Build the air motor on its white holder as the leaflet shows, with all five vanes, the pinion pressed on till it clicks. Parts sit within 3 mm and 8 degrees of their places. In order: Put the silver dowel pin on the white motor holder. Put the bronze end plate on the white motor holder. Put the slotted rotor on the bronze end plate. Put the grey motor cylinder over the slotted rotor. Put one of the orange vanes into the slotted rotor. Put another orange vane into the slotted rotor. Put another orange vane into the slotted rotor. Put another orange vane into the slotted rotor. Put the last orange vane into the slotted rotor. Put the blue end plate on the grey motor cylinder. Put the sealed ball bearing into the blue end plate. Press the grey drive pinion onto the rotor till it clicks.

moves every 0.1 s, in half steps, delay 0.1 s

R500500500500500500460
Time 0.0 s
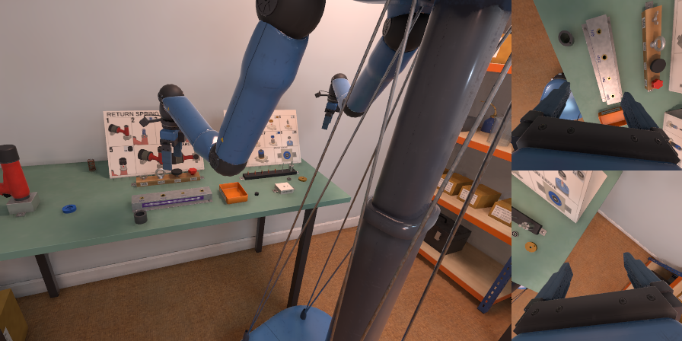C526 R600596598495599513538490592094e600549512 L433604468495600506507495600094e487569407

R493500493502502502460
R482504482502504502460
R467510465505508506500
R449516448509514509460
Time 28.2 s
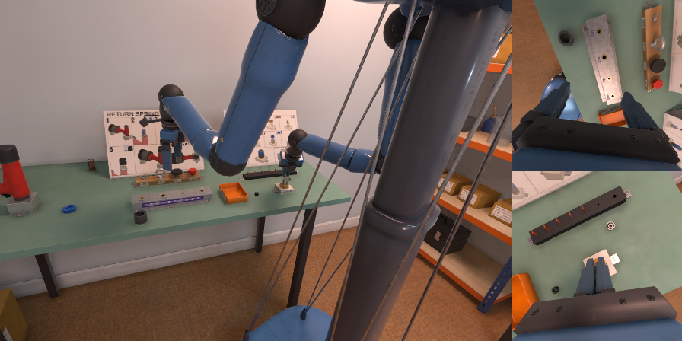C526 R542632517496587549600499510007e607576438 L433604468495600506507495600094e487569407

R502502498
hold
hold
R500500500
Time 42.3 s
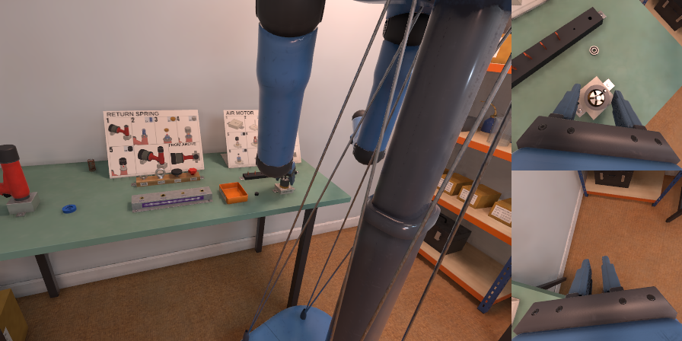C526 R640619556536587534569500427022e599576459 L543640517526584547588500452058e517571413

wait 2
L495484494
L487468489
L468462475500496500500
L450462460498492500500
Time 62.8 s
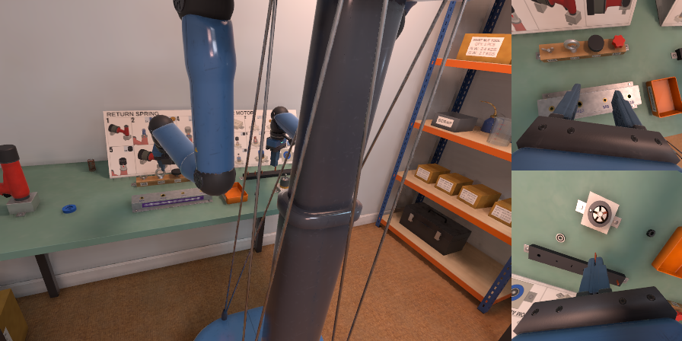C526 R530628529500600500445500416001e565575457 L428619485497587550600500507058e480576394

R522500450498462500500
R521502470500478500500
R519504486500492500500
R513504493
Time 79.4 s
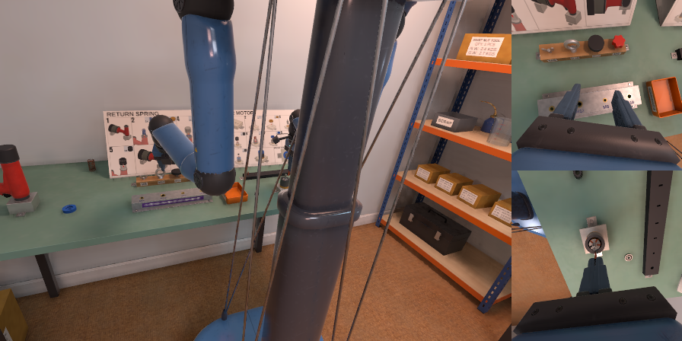C526 R548628517500600500463500593001e573577442 L428619485497587550600500507058e480576394

R498500500
R500500500
hold
R500500500
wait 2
R496508498
R492514497
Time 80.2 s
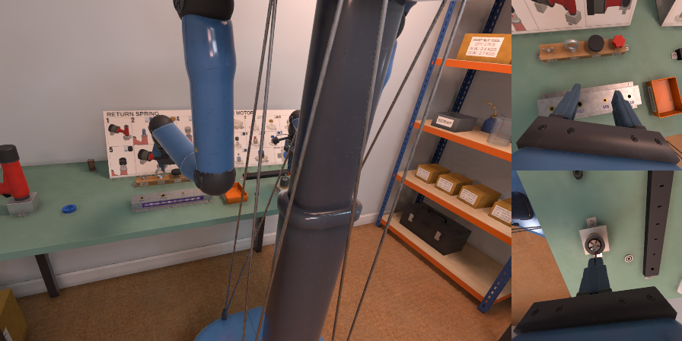C526 R548628517500600500463500593001e573577442 L428619485497587550600500507058e480576394

R494514499500498500500
R498508500
R500506500500500502500
R502506500
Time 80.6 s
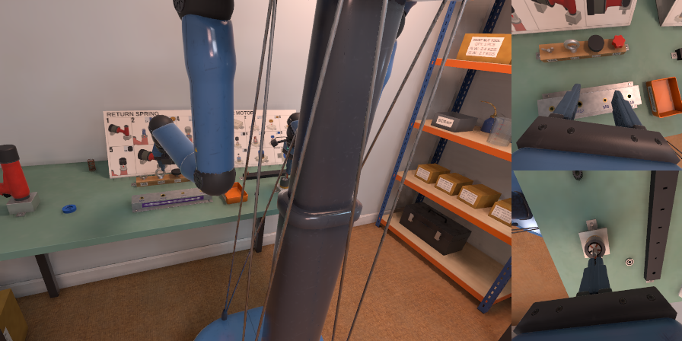C526 R547631517500600500462500593001e573577442 L428619485497587550600500507058e480576394

R502506500
R500506500
hold
hold
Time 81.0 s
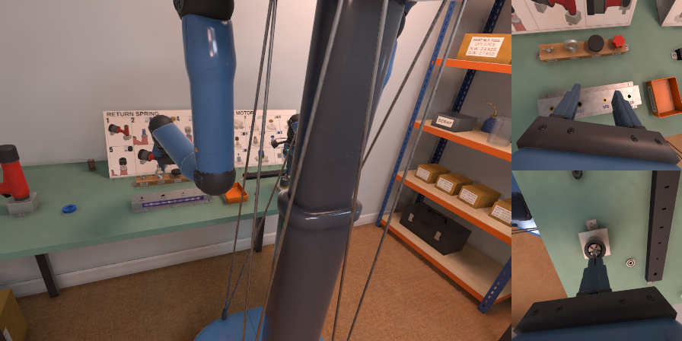C526 R547632517500600500463500593001e573577442 L428619485497587550600500507058e480576394

hold
R500506500
R500514500500500500512
R500512498
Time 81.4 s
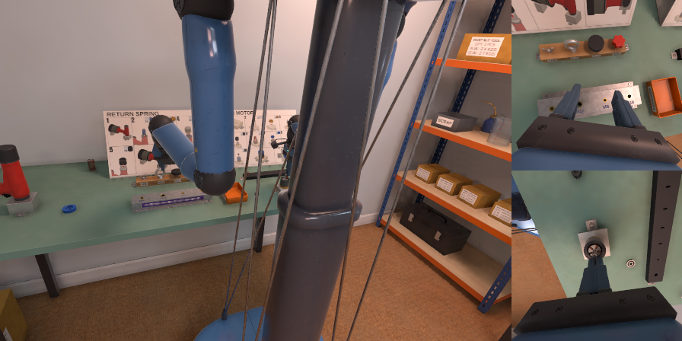C526 R547633517500600500463500593001e573577442 L428619485497587550600500507058e480576394

R500506500
R500502500
hold
hold
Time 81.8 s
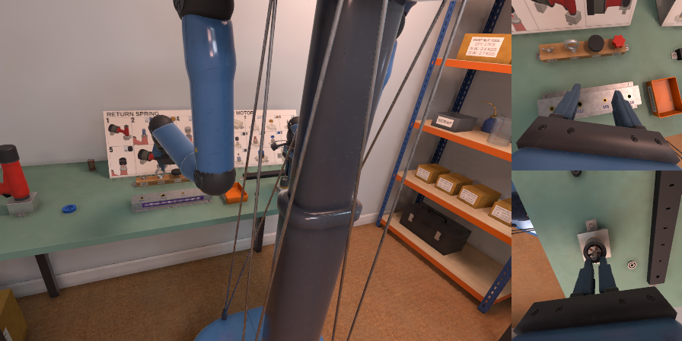C526 R547635517500600500463500593013e573577442 L428619485497587550600500507058e480576394

hold
hold
R500484500
R496470502500496500500
R487464507500486500500
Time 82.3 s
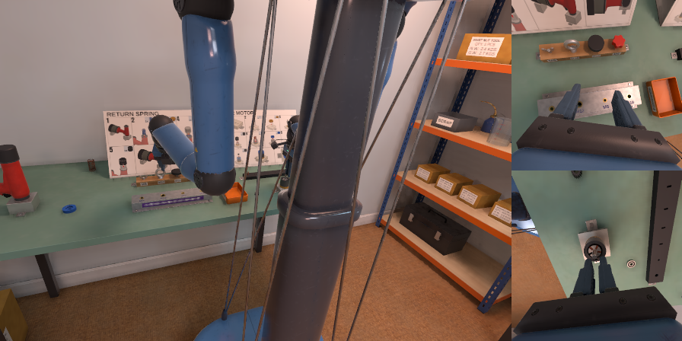C526 R547632517500600500462500593013e573577442 L428619485497587550600500507058e480576394

R473466512500472500500
R456478522500456500500
R441494531500440500500
R431506536500432500500
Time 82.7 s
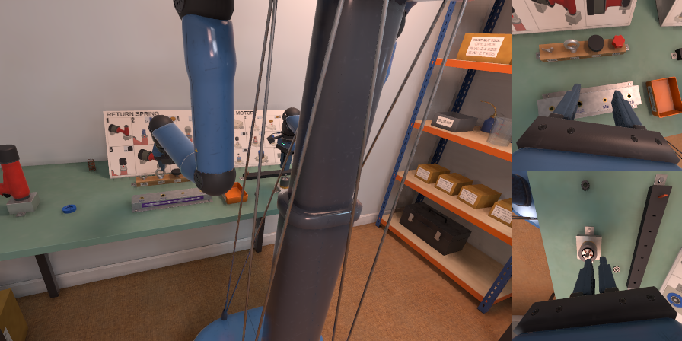C526 R539627521500600500439500579013e571577446 L428619485497587550600500507058e480576394

R429512538500430500500
R429516537500432500500
R427518537500432500500
R427522537500432500500
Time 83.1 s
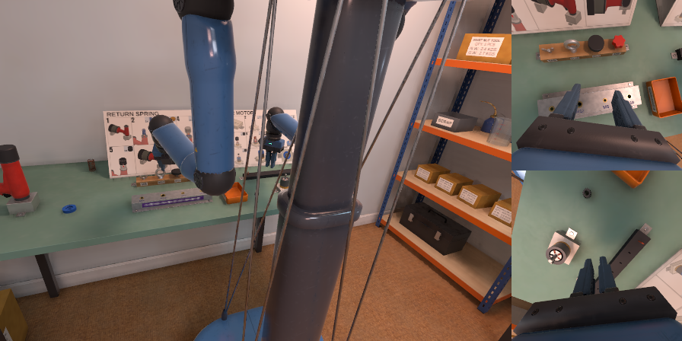C526 R523630529500600500407500537013e564574458 L428619485497587550600500507058e480576394

R429524537500434502500
R435524534500440502500
R441524531500446502500
R450520525500456502500
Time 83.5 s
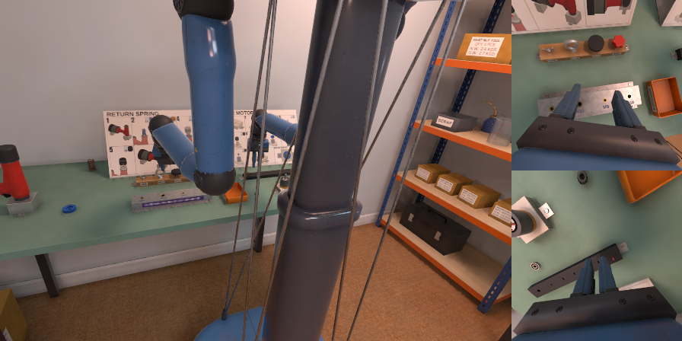C526 R508636537500600499401500489013e554569470 L428619485497587550600500507058e480576394

R462516520502466500500
R475510512502476500500
R487506507500486502500
R494504505500494502500
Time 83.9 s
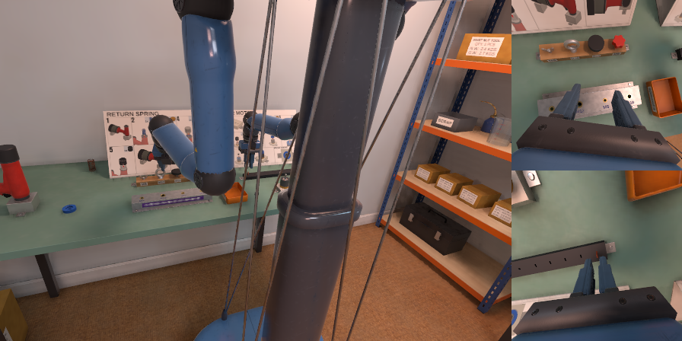C526 R501639541500600500406500466013e546564478 L427619485497587550600500507058e480576394

R496500502
hold
R500500500
R500500500500498500500
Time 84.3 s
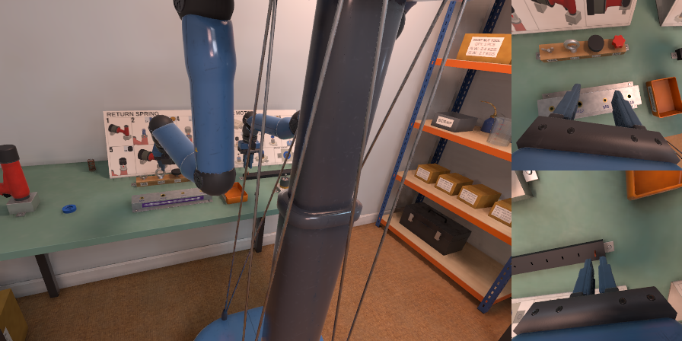C526 R500639542500600500407500464013e546563479 L428619485497587550600500507058e480576394

hold
hold
hold
R502512500
R502524500
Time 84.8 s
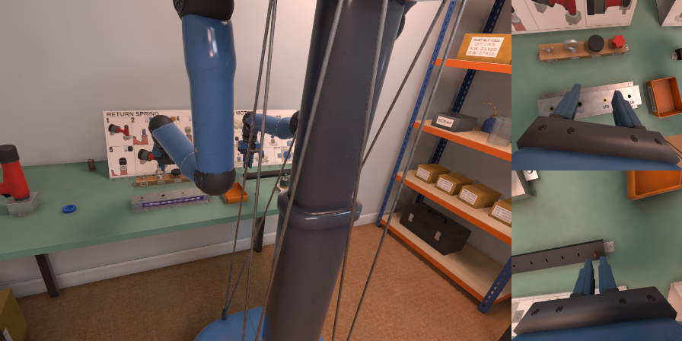C526 R500639542500600500407500463013e546563479 L428619485497587550600500507058e480576394

R502522500
R500516500
R500510500
R500504500
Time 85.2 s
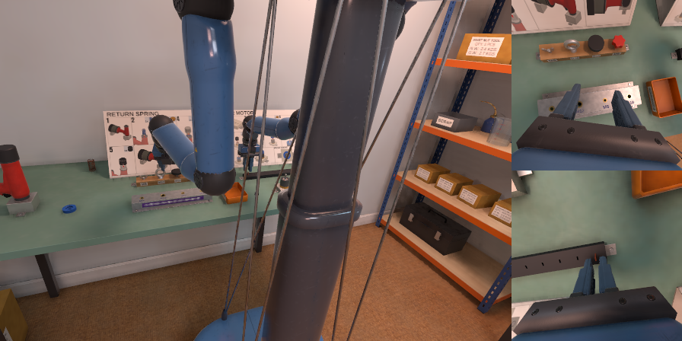C526 R500644542500600500407500463013e545562480 L428619485497587550600500507058e480576394

hold
hold
R500500500500500500487
hold
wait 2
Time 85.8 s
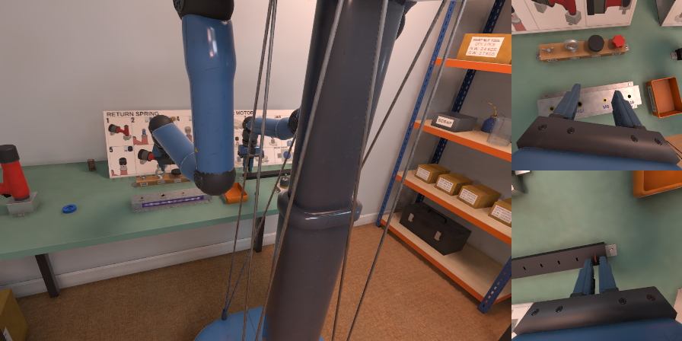C526 R500645542500600500407500463013e545562480 L428619485497587550600500507058e480576394

hold
hold
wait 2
R500488500
R502474498500502500500
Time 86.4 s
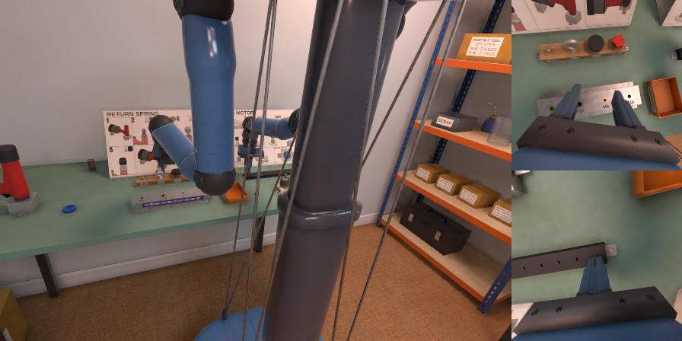C526 R500645542500600500407500463001e545562480 L428619485497587550600500507058e480576394

R506462495500504500500
R511456491500510500500
R526460482500526500500
R545470468500544498500
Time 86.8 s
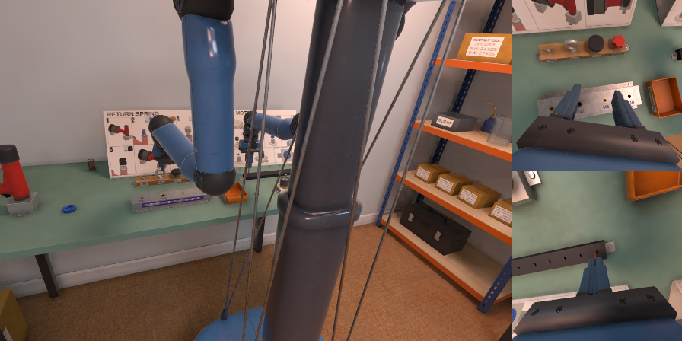C526 R501637541499600500406500467001e547564477 L428619485497587550600500507058e480576394

R558478457500558498500
R564480450500568500500
R566482450500572500500
R564484450498576500500
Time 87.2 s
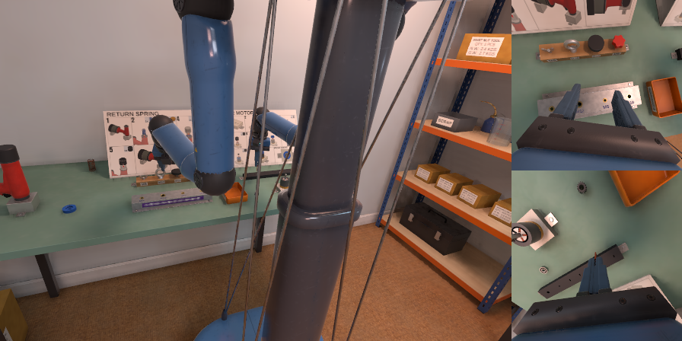C526 R513631532500600501400500508001e557571465 L428619485497587550600500507058e480576394

R562486452498578500500
R558488455500578500500
R554488457500580498500
R553488459498584498500
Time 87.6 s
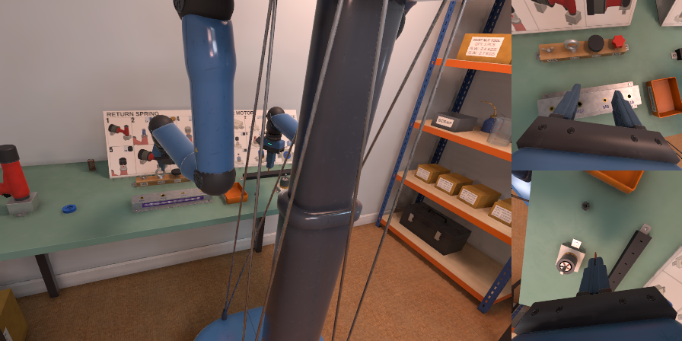C526 R526627522499600501422499562001e566576452 L428619485497587550600500507058e480576394

R549488461498586500500
R545490466500586500500
R541492470500588500500
R538492476500590500500
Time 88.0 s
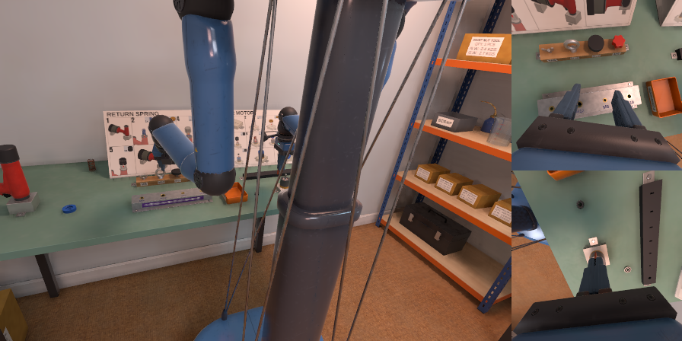C526 R537625513500600500476500597001e573577442 L428619485497587550600500507058e480576394

R534492481500590500500
R531496485500590498500
R525498492500580498500
R518500498500566500500
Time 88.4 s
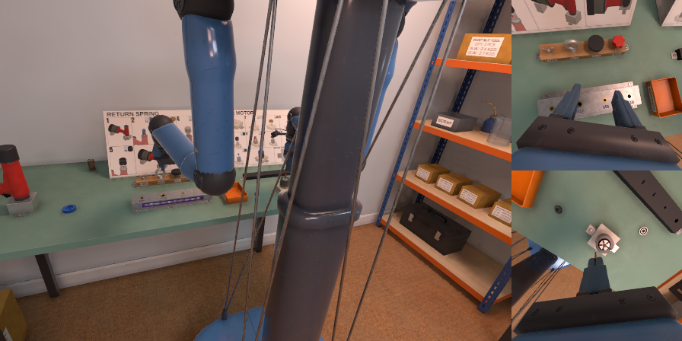C526 R545623509500600500543500590001e576577436 L428619485497587550600500507058e480576394

R509508505500548500500
R499518510500532500500
R495520510500518500500
R495518509
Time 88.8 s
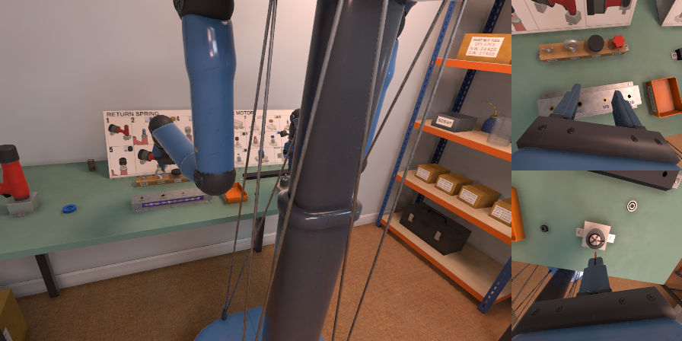C526 R547625509500600500573500568001e576577435 L428619485497587550600500507058e480576394

R496510504
R498504502
hold
R500500500
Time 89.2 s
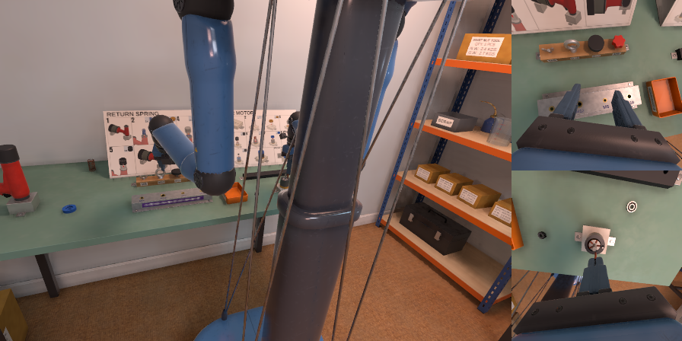C526 R546628511500600500576500564001e575577436 L428619485497587550600500507058e480576394

hold
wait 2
R498508502
R496514504500502500500
R496512504
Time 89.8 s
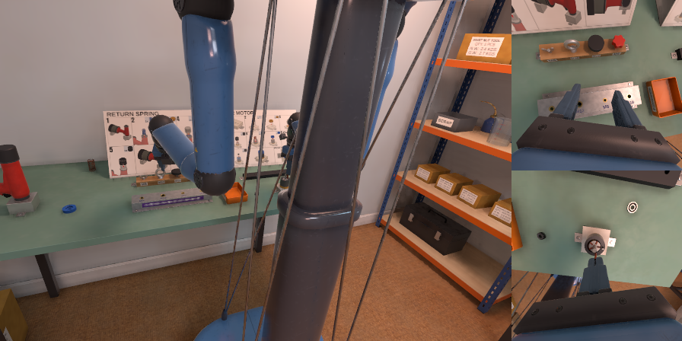C526 R546629511500600500576500564001e575577437 L428619485497587550600500507058e480576394

R498508502
R500506500
R500506498
R500506498
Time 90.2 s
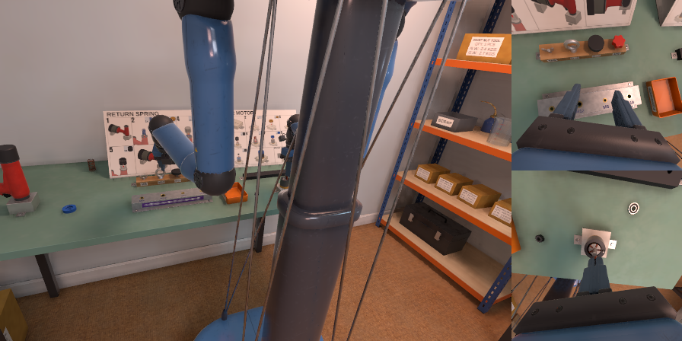C526 R546631512500600500577500564001e575577437 L428619485497587550600500507058e480576394

R500506500
hold
hold
hold
R500508500
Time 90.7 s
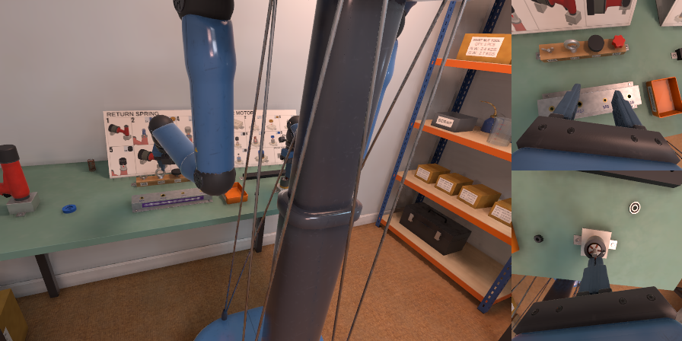C526 R546632511500600500577500564001e575577437 L428619485497587550600500507058e480576394

R500514500500500500512
R500512498
hold
R500502500
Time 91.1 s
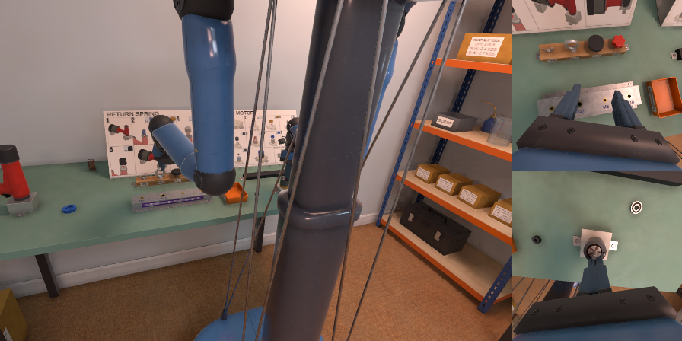C526 R546634511500600500577500564002e575577437 L428619485497587550600500507058e480576394

hold
hold
hold
hold
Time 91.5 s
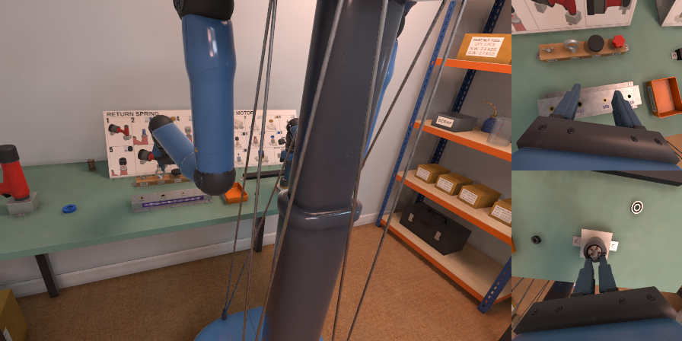C526 R546635511500600500577500564013e575577437 L428619485497587550600500507058e480576394

hold
R506484499 L485500493500494500506
R514470501502504502500 L467502485500488500500
R534462501507512507500 L442506475502480500500
R554456503511518509500 L419510465502474500500
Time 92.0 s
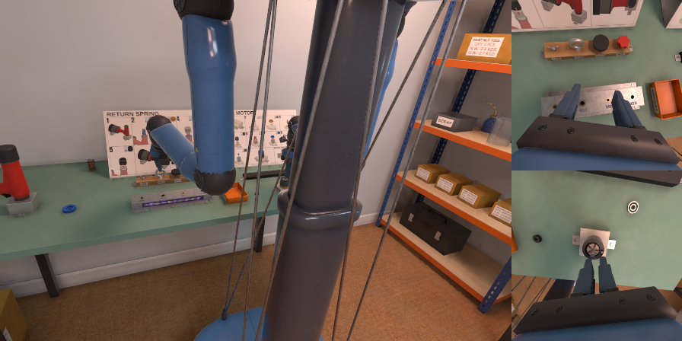C526 R547632512499600501578500563013e575577436 L424619484495587550599500511059e480576395

R567452508513520511500 L402514459502468502500
R572454514515522511500 L394518455500464502500
R572456520517524511500 L389522454500466502500
R571458526517524509500 L387526452500468502500
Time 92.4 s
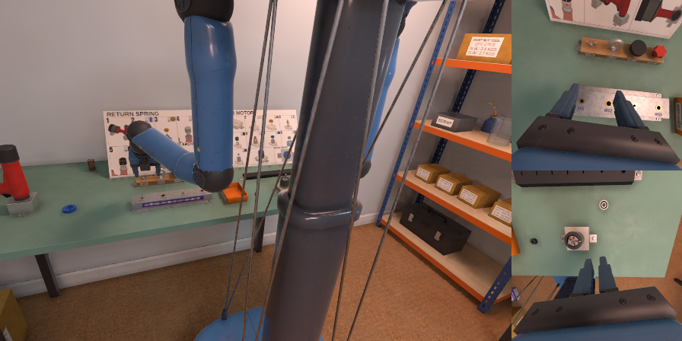C526 R561621513492599512586501550013e576576428 L403622475483586549594500534064e478577400

R573462532517522507500 L387528452502468502500
R573466536517522507500 L389530454502470502500
R574470538516522505500 L389534454500472502500
R576472539516522503500 L389536454500474502500
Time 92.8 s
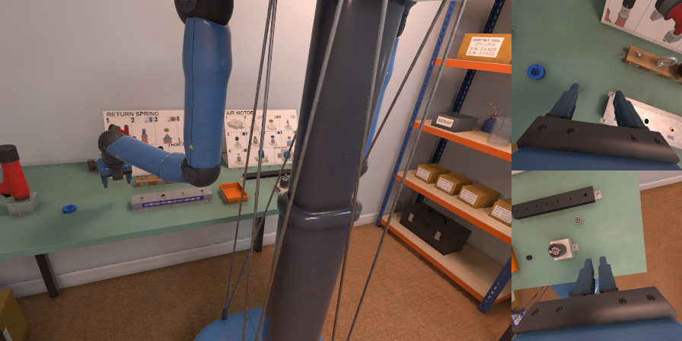C526 R577613520488596526594502535013e572576428 L379629465472585545584499554064e468577406

R576476541516520503500 L396538455500476502500
R576478541516520503500 L404538458500478502500
R576482539514518501500 L419532465500482502500
R576484539514516499500 L437526473500488502500
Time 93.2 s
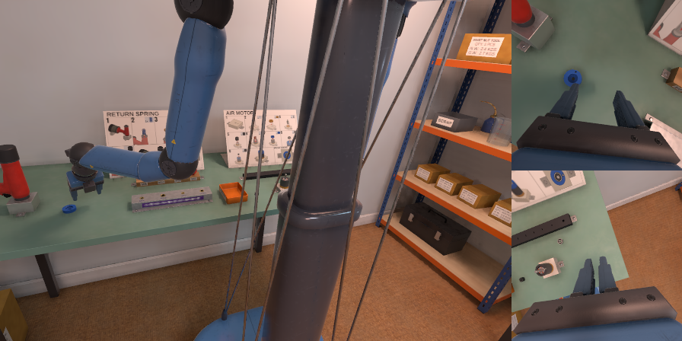C526 R594607528490591539598502520013e572577434 L356637455464584540573499569064e453575410

R567488534512514499500 L458518482498492502500
R554492525510512499500 L477510490
R538494517506508499500 L488504495500498500500
R521496510504504500500 L496502496500498500500
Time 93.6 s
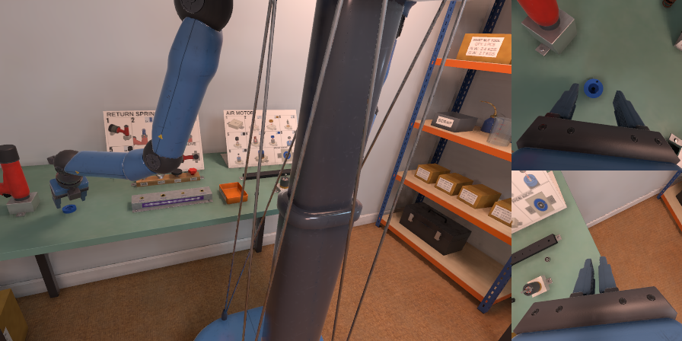C526 R609605536495587548600500509013e575577440 L345641451460584537568500573064e444572411

R510498505
R504498502
hold
hold
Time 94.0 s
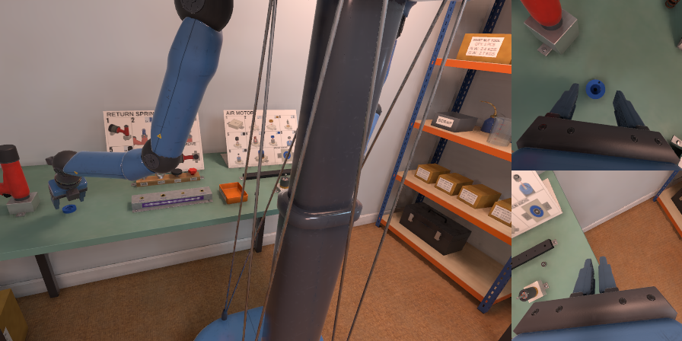C526 R612604537496587550600500507013e576577442 L345642451460584537568500574064e443572411

hold
L492506505500500500496
L485516509
L483524512
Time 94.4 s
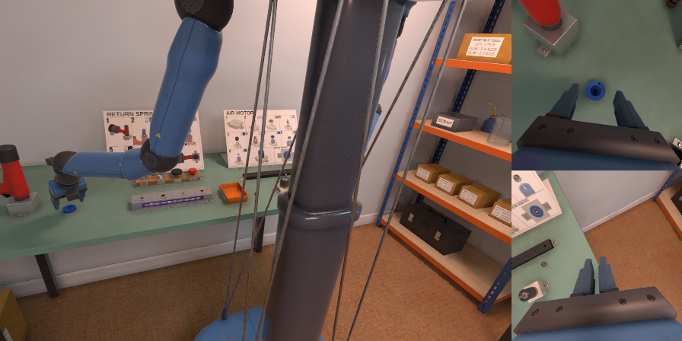C526 R612604537496587550600500507013e576577442 L344643451460584537568500574064e442572411

L487528511
L491522507
L496514502
L500508502
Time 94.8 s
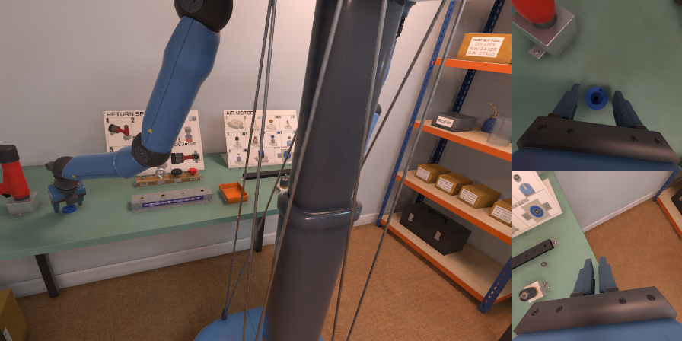C526 R612604537496587550600500507013e576577442 L341648453460584537568500574060e437569413

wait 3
R500500500
hold
L500500500500500500460
L500500500500500500460
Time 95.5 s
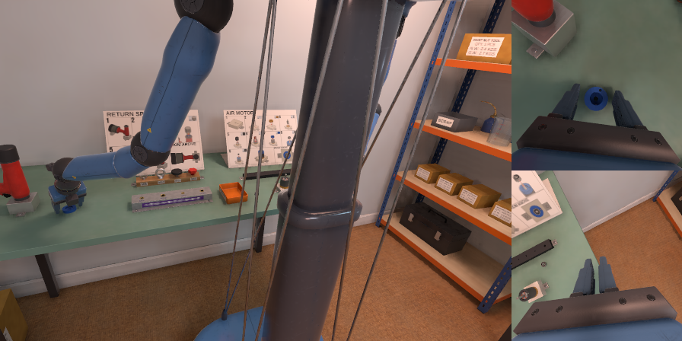C526 R612604537496587550600500507013e576577442 L341649454460584537568500574060e436569413

L500500500500500500460
L500500500500500500460
L500498500500500500460
L500498498500500500490
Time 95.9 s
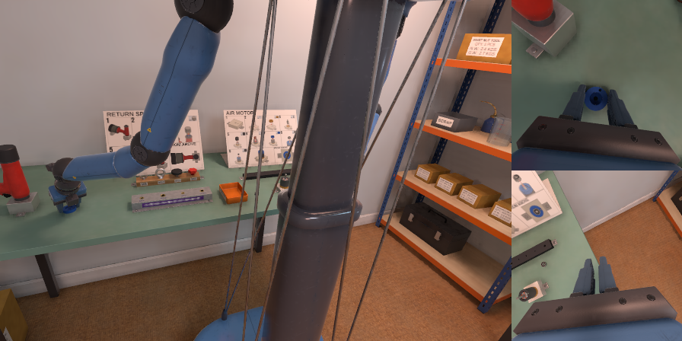C526 R612604537496587550600500507013e576577442 L341649454460584537568500574041e436569414

L500496498500500500490
L502482500500500500490
L507466505
L524452522500506500500
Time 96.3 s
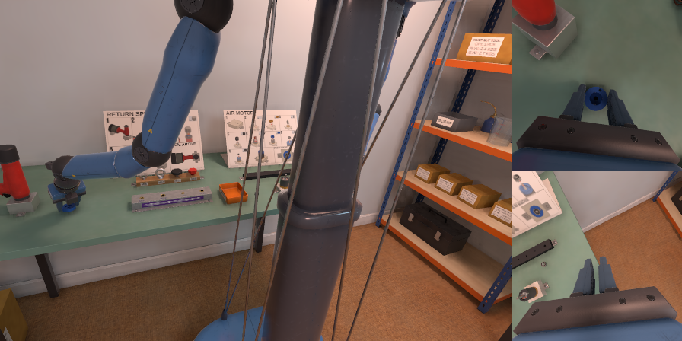C526 R612604537496587550600500507013e576577442 L341646454460584536568500574041e437569413

L546446542500512500500
L570456560502518500500
L587468573502522500500
L597478576500526500500
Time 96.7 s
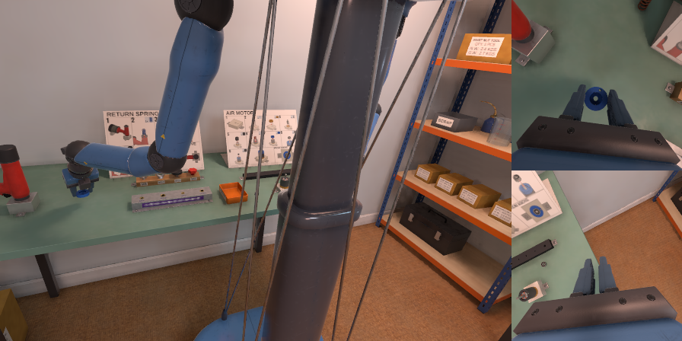C526 R612604537496587550600500507013e576577442 L353636464464584541575500566041e447573413

L601484575500526500500
L603488573502528500500
L605488569502528500500
L606488565502528498500
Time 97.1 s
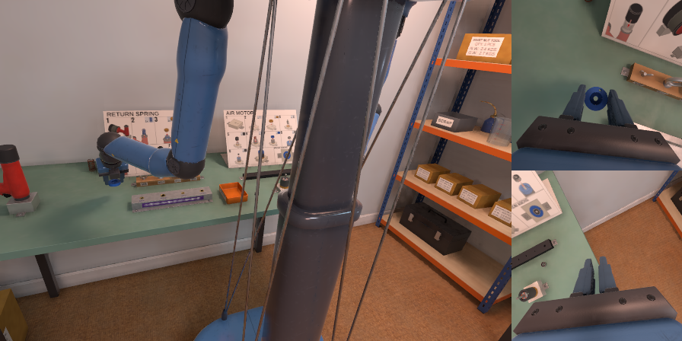C526 R612604537496587550600500507013e576577442 L375633480472584547587501550041e459576412

L608490563500530498500
L612490558500530500500
L613490554502530500500
L613492552502532498500
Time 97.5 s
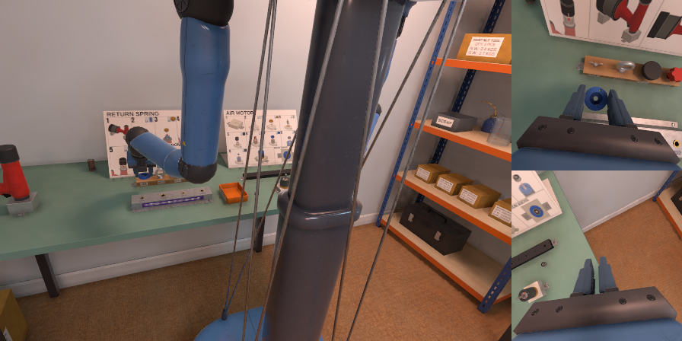C526 R612604537496587550600500507013e576577442 L400630493483584551595501531041e467577409

L613492548500532498500
L616492544500532498500
L618494542502532498500
L618494538502534500500
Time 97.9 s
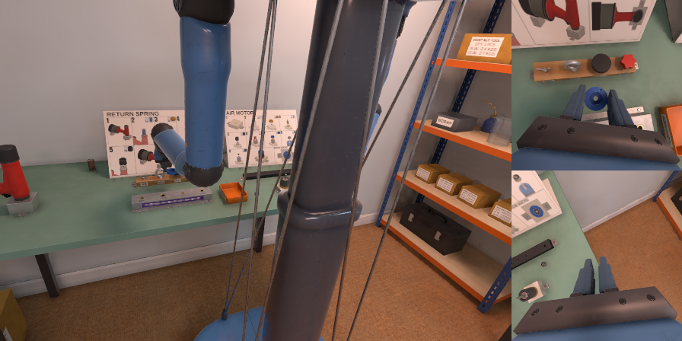C526 R612604537496587550600500507013e576577442 L425628503496584554600501507041e471577405

L619494533502534500500
L619494529500534498500
L619496527500534498500
L621496525500532498500
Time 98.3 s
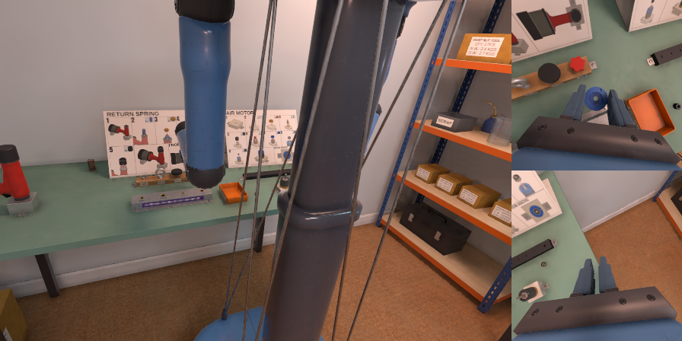C526 R612604537496587550600500507013e576577442 L451627510509584553598501482041e473577403

L622496521500532498500
L624498517502534498500
L624498513502534498500
L625498509500532498500
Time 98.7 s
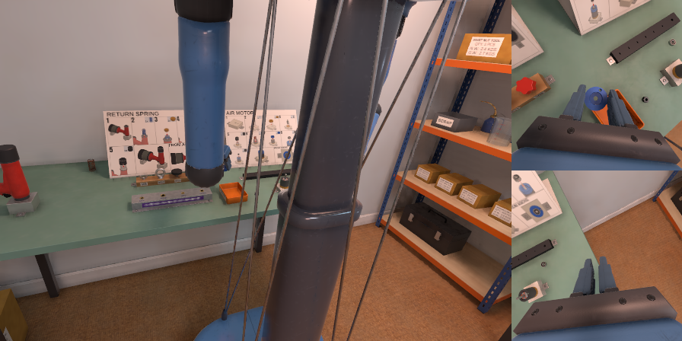C526 R612604537496587550600500507013e576577442 L478627514522584550591501459041e472577405

L625498505500532500500
L625498501500532500500
L624500497500530498500
L618500495500528498500
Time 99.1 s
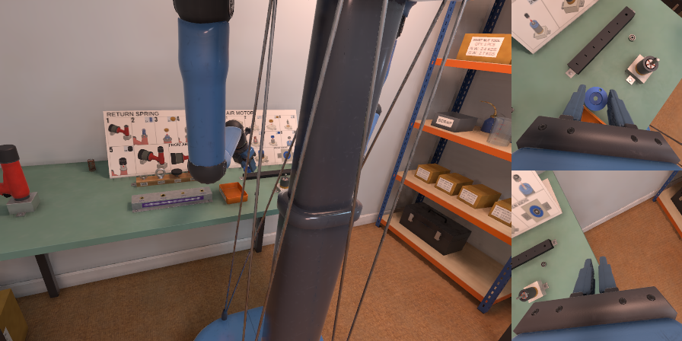C526 R612604537496587550600500507013e576577442 L505626514532584543579501439041e473577409

L610502492500526498500
L592502492500522498500
L572502492500518500500
L548500494500512500500
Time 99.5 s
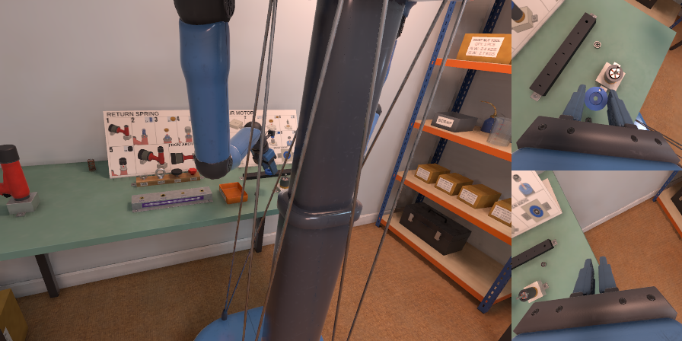C526 R612604537496587550600500507013e576577442 L527627512540584536567501426041e476576415

L528500496500506498500
L514500499500504498500
L508498499
hold
